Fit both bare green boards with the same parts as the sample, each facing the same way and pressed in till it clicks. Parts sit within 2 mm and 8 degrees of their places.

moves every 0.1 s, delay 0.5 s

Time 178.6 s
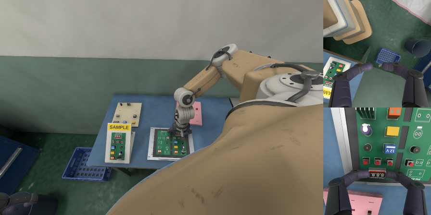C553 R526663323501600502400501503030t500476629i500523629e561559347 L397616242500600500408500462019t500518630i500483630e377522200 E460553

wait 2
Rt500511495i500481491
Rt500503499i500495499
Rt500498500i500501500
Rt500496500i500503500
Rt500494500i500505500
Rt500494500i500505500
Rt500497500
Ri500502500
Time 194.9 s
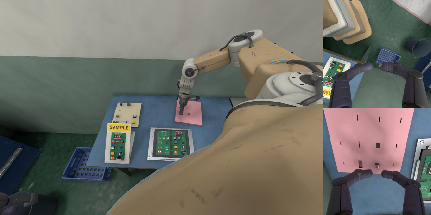C553 R532653361500600501486501401018t500482630i500517630e572548347 L397616242500600499408500462019t500518630i500483630e376522199 E460553

R501517499
R500515499
R500510499
R500506499
hold
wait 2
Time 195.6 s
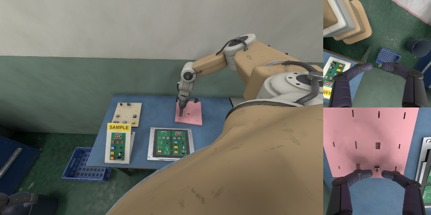C553 R532660361500600499484499401018t500482630i500517630e569552347 L397616242500600499408500462019t500518630i500483630e376522199 E460553

Rt500505500i500496500
hold
Ri500496500
Rt500503500i500496500
Rt500503500i500496500
Rt500504497i500491496
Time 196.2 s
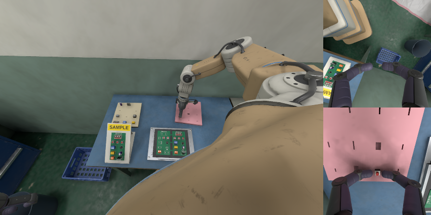C553 R532662361500600500484500401017t500483630i500517630e568554347 L397616242500600499408500462019t500518630i500483630e376522199 E460553

Rt500510492i500483488
Rt500515488i500476481
Ri500477483
Rt500516490i500475483
hold
Rt500516489i500475482
hold
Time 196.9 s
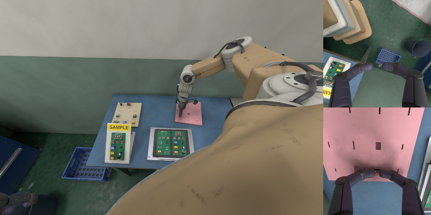C553 R532662361500600500484500401006t500488629i500512630e568553347 L397616242500600499408500462019t500518630i500483630e376522199 E460553

R501493499
R501484499
R499477497e503486502
R496476493
R489482484500499500500
R480492473500498499500
R471497462500497499500
R464498452500496500500
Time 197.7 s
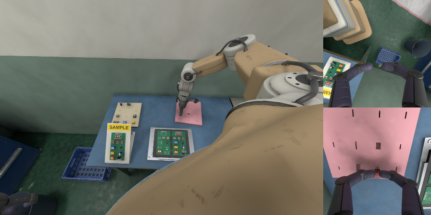C553 R532657361500600500484500401006t500489630i500511630e570550347 L397616242500600499408500462019t500518630i500483630e376522199 E460553

R460498447500496500500
R460499447499496500500e451508501
R462499449499496500500
R465499453500496500500
R472503461500497500500
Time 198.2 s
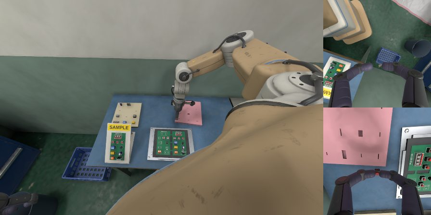C553 R520653345500600500489500401006t500489630i500511630e563550349 L397616242500600499408500462019t500518630i500483630e376522199 E460553

R482510474
R490514485499499501500
R497514494
R501509499
R501504500
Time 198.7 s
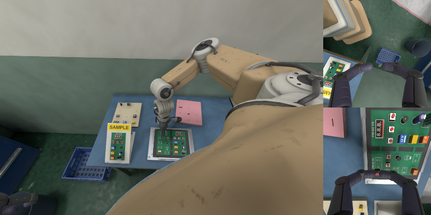C553 R501653320500600500495500400006t500489630i500511630e538556346 L397616242500600499408500462019t500518630i500483630e377522199 E460553

R501500500
hold
hold
hold
hold
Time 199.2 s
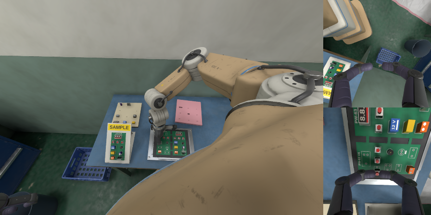C553 R498659316500600499496499400006t500489630i500511630e534561344 L397616242500600500408500462019t500518630i500483630e377522199 E460553

R502499500
hold
hold
hold
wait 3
R500500499
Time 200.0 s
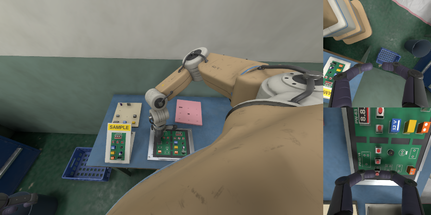C553 R498659317500600499496499400006t500489630i500511630e535561344 L397616242500600500408500462019t500518630i500483630e377522199 E460553

R500501499
R500502499
R501502499
R501503499
R501503500t500515489i500475480
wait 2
R501499499
hold
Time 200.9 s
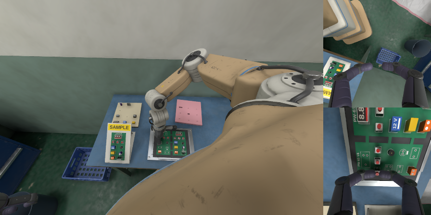C553 R498661316500600499496499400006t500489630i500511630e534562343 L397616242500600500408500462019t500518630i500483630e377522199 E460553

hold
R501502500
R501504500
R501506499
R501507500
R501506500
Rt500516490i500475483
R501502499
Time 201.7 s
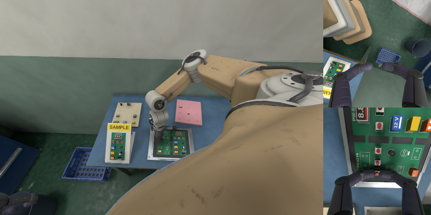C553 R498662317500600499496499400007t500488629i500512630e534563344 L397616242500600500408500462019t500518630i500483630e377522200 E460553

R501499499
R501499500
hold
hold
R501499499t500508495i500486492 L494499496500505500500
Rt500500499i500499500 L484500492500511500500
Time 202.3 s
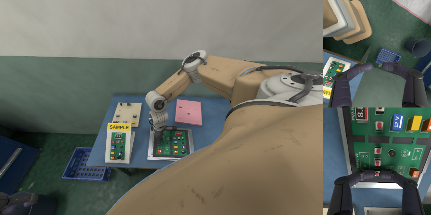C553 R498662317500600499496499400007t500488629i500512629e534563343 L397616242500600500408500462019t500518630i500483630e377522200 E460553

R501498499t500498500i500502500 L471501483500520500500
R501496500t500496500i500504500 L460501475500528500500
R501488500t500496500i500504500 L454502467501534501500
R501479499 L453502461501536501500
R501473499i500502500 L456502456500535501500e504503461
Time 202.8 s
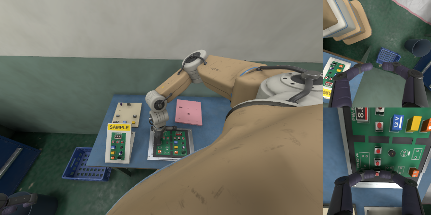C553 R498662316500600499496499400007t500488629i500511630e534563343 L395616241500600500406500466019t500518630i500483630e376523196 E460553

R501467501t500499501 L458502451500536501500
R503458506t500499501i500501501e500468507 L462502449500535501500
R505451511i500501501e504454509 L469502450499532501500
R510447521500500499500e515450509 L479501461499525502500
R515446530e527448507 L488499474500516502500e505512485
